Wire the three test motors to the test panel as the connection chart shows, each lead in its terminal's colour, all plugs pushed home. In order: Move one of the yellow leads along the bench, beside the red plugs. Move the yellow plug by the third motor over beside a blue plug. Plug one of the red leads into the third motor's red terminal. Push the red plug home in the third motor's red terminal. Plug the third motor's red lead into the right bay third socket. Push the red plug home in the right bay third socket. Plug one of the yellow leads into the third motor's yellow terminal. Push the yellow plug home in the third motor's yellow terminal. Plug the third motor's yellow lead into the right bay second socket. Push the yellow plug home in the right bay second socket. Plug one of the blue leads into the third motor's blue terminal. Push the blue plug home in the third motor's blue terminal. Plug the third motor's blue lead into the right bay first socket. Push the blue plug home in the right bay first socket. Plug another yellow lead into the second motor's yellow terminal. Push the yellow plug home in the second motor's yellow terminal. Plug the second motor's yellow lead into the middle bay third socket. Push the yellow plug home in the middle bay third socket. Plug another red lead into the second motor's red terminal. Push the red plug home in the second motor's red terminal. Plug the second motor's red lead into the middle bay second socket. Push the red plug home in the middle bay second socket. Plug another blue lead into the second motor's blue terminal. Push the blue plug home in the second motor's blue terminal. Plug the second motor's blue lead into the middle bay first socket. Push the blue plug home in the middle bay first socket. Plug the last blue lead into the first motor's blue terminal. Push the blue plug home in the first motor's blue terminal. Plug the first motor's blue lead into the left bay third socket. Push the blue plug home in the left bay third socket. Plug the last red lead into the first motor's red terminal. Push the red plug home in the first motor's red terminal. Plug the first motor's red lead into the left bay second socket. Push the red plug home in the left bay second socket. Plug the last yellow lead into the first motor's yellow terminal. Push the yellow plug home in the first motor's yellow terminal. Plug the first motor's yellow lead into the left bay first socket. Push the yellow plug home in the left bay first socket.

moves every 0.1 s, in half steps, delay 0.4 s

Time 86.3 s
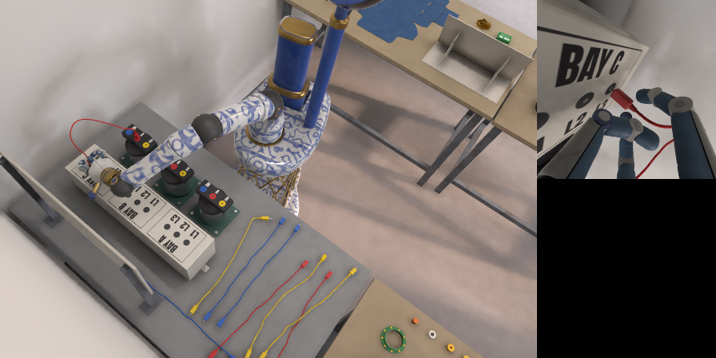C561 R372827438435548559464412532033t500528602i520511646m480511646e478768440

hold
hold
hold
hold
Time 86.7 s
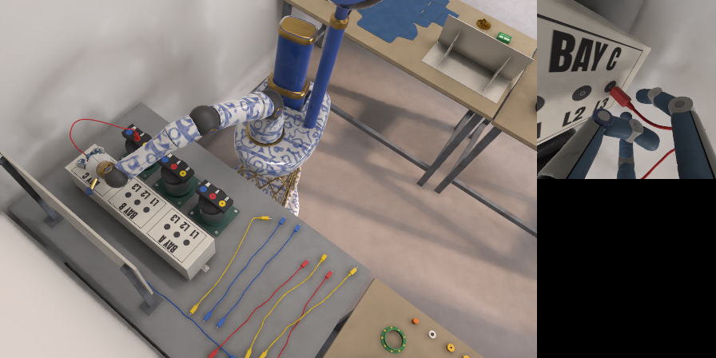C561 R372826438440559554456419540033t500528602i520511646m480511646e476763444

Ri491495499m508496500
Ri485492492m515492492
Ri485492492m515492492
Ri486492491m514492491
Ri487492490m514493490
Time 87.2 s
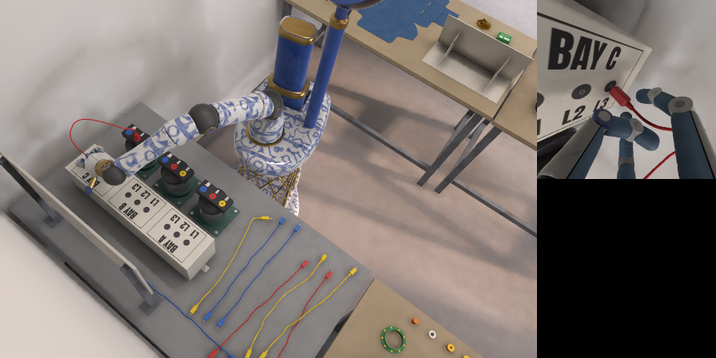C561 R372826438441561553455421541033t500528602i520511646m480511646e475763446

Ri486493490
hold
Ri486495491m514496491
hold
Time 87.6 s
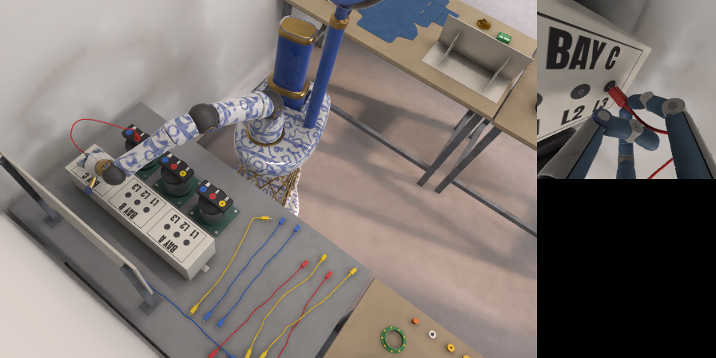C561 R372825438441561553455421541017t500528602i509504641m490504642e475763446

hold
hold
hold
R500506500
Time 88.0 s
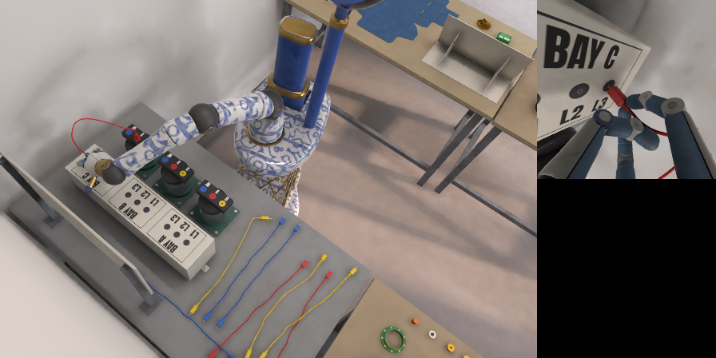C561 R372825439441561553455421541016t500528602i509503641m490503641e475763446

R497514503
R498524500
R502532498
R502532500
R500528500
R502522498
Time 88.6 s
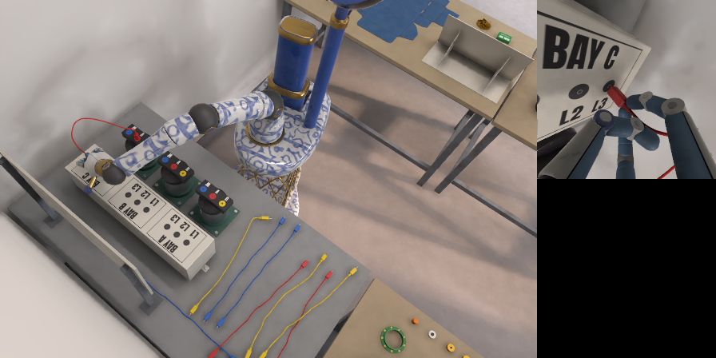C561 R371826439441561553455421541016t500528602i509504641m491503641e475763446

R501522494
R499510496t500500498
R498500500t500499497
R497492503
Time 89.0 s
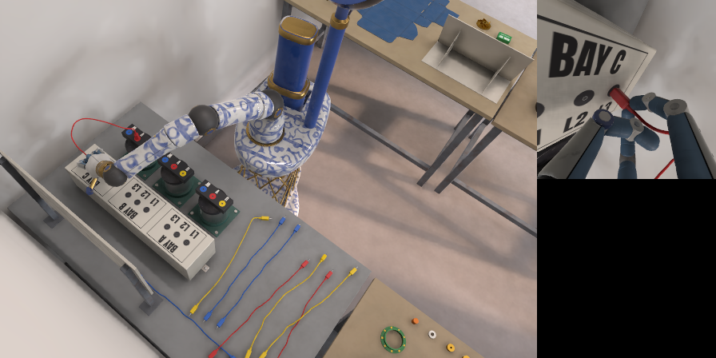C561 R372828439441560553455420541019t500528602i509508641m492508641e474764445

R498488502
R500490500
Rt500501501i486497491m513497492
Ri486498492
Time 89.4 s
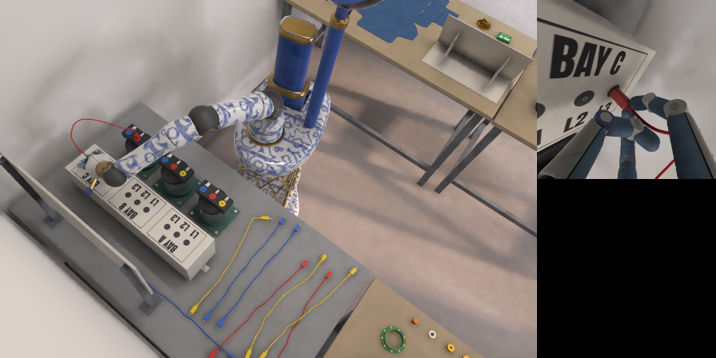C561 R371828439441561553455421541017t500528601i509507641m491507641e474764445

Rt500501502m514499492
Rt500500502i504503500m495503500
Ri507504499m493504499
Rt500500499
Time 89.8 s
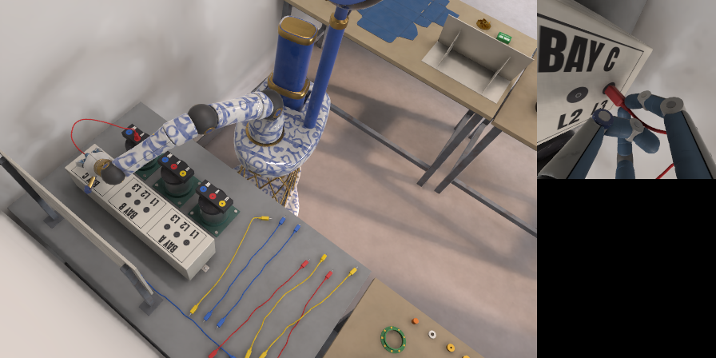C561 R371827439441561553455421541014t500528600i509501640m491501640e474764446

R502498500t500500498i507504499m493504499
Ri509507504m491507504
Ri505505505m496505505
Ri500503504m500502504
Rt500500501i499501503m501501503
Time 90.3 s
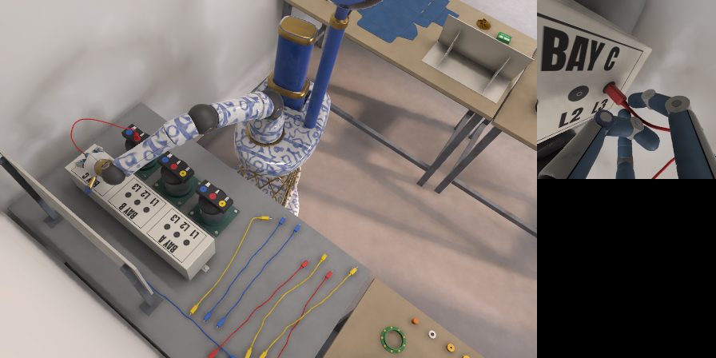C561 R371826439441561553455421541023t500528601i514505639m486505639e475763446

Ri499501503m500501503
Rt500500502
hold
hold
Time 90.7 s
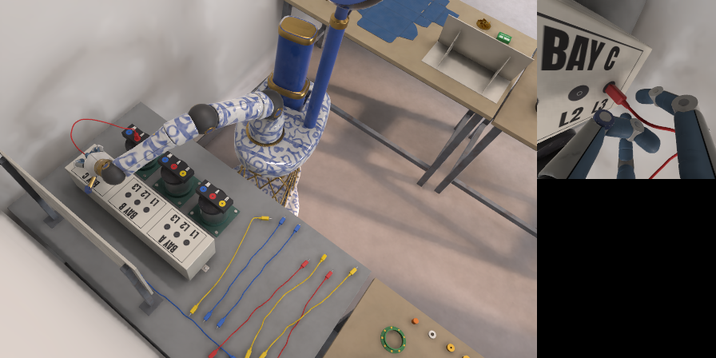C561 R371826439441561553455421541033t500528600i520510644m480510643e475763446

hold
R513484487
R531466473498500498500
R543444464492500494500
R551432462489500486500
R566436465486498483500
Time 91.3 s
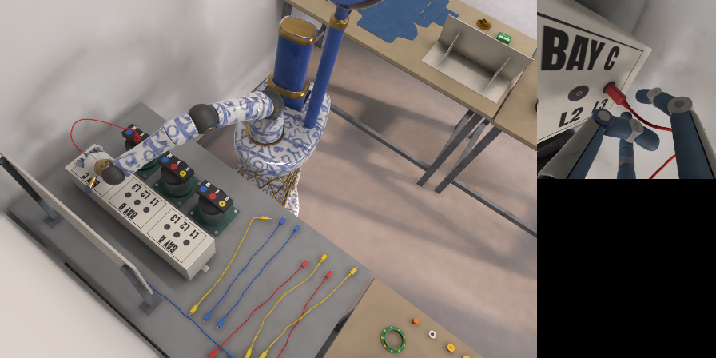C561 R371826439441561553455421541033t500528602i520511647m480511646e474763446

R583448469483494479500
R598462472483492479500
R607472474483492479500e550430542
R609478476485492477500
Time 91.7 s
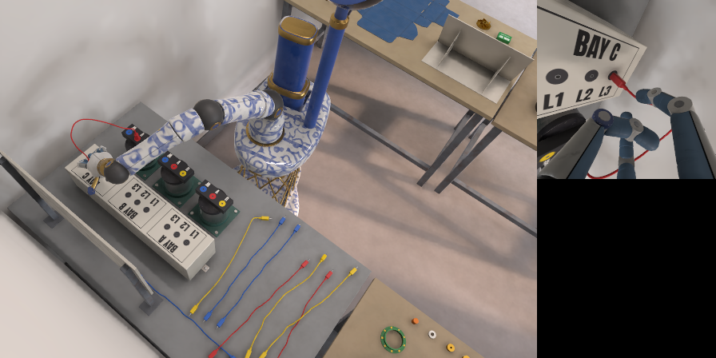C561 R379816432444566550451425545033t500528602i520511647m480511646e479756447

R610480477485490477500
R612484479485488477500
R613488481485488477500
R611494485486488474500
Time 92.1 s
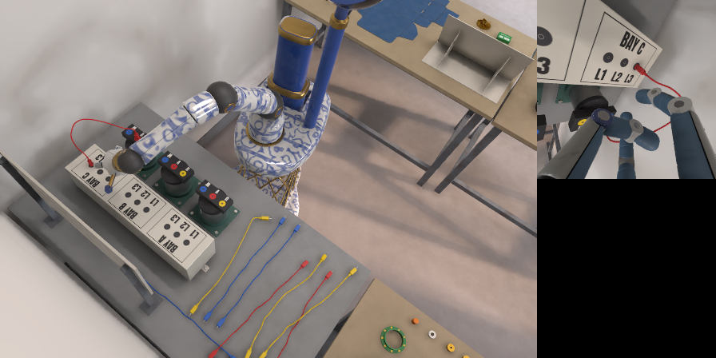C561 R399808425451579538439438549033t500528602i520511647m480511646e490741453

R612498487488486476500
R612502489488482476500
R615508491488482476500
R613514493488482476500
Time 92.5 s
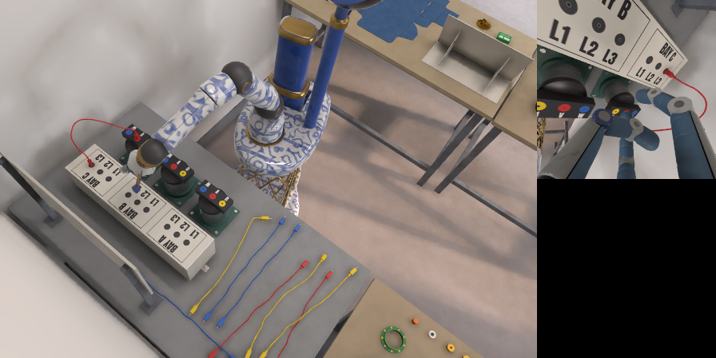C561 R426804420462590523425456549033t500528602i519511647m480511646e504728465

R612516495491480477500
R612518497493478477500
R612520497493478477500
R610524496492480475500
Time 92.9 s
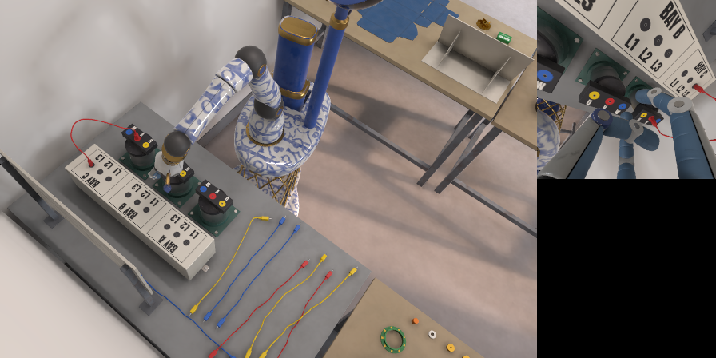C561 R450806418475596512414472542033t500528602i519511647m480511646e513723475

R609528494494480475500
R607534492496480474500
R605542491496480474500
R600552488496482474500
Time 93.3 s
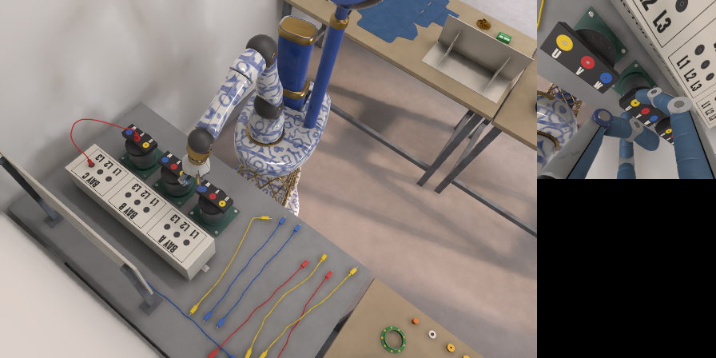C561 R474810417488599503405488529033t500528602i519511647m480511646e520720482

R595560485496484474500
R586570481496488474500
R580578480496490474500
R573584479498490474500
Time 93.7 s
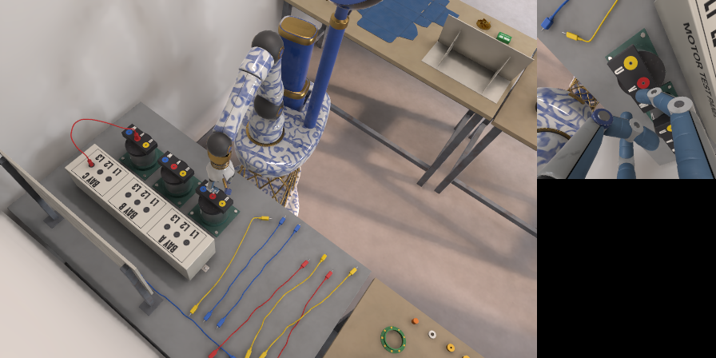C561 R496818415505600499401505515033t500528602i519511647m480511646e522720482

R565586479499492476500e457528434
R554586484498494482500e455532434
R541584489497496488500
R527574494
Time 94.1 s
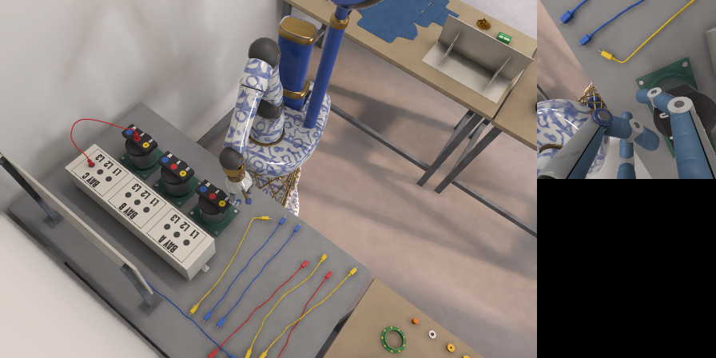C561 R515833411522598499403522506033t500528602i519511647m480511646e517723472

R514560499497500497500
R506532501
hold
R500500500
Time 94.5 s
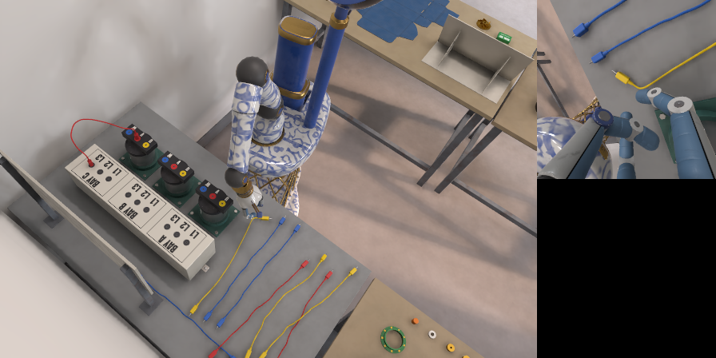C561 R525850408533594500406533502033t500528602i519511647m480511646e510729459

hold
R500502500
R511514504
R522526505
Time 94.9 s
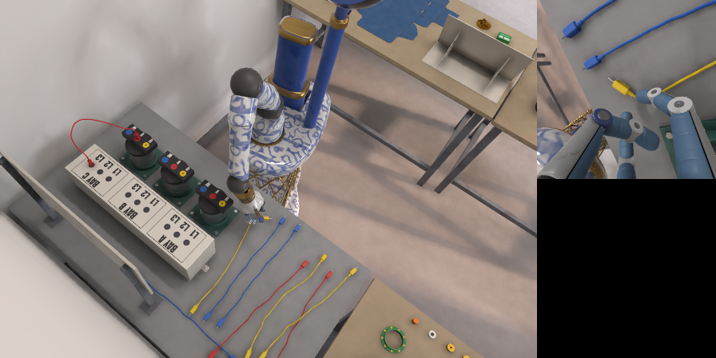C561 R527856408534594499406534502033t500528602i519511647m480511646e508731456

R524530505502500500500
R519530504
R513530501
R509526502
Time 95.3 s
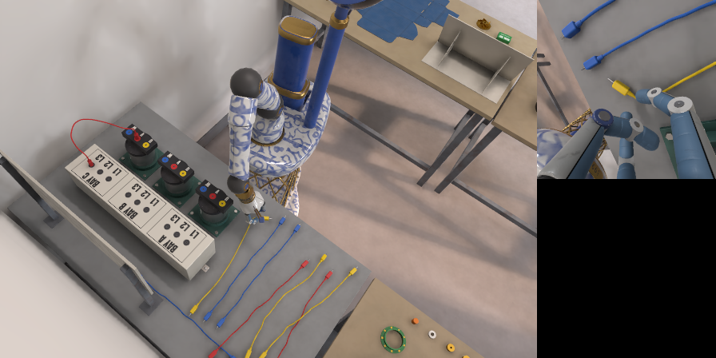C561 R528858408534594499406534501033t500528602i519511647m480511646e507732454

R504514501
hold
Ri501501501m500501501
Ri502502501
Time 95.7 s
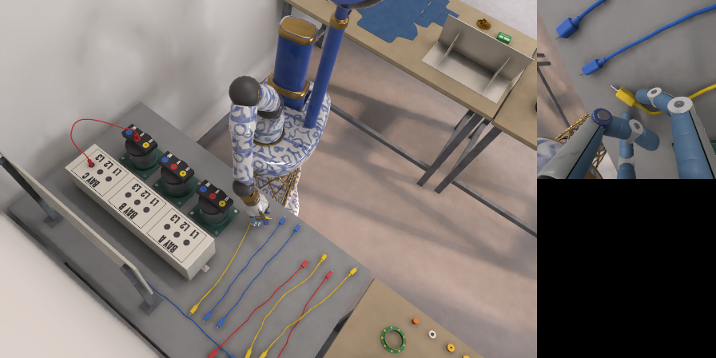C561 R532865409534594500406534502033t500528602i519511647m480511646e506736450

Ri493496501m507496501
Ri489494498m515492493
hold
hold
R500500500i494499498m507498496
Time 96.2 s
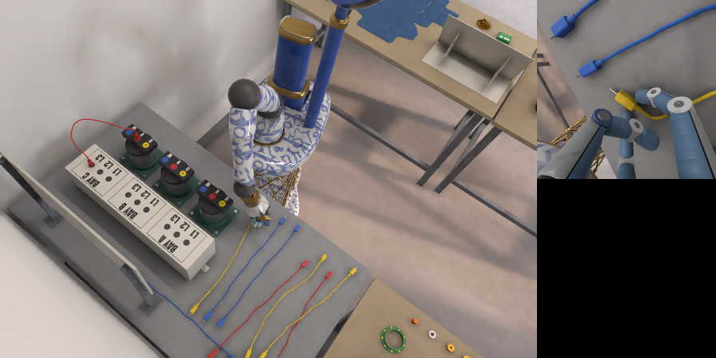C561 R532866409534594500406534502032t500528602i519511646m481511646e506736450

Rm506500497
Rm505500498
Rt500500499
Rt500500498
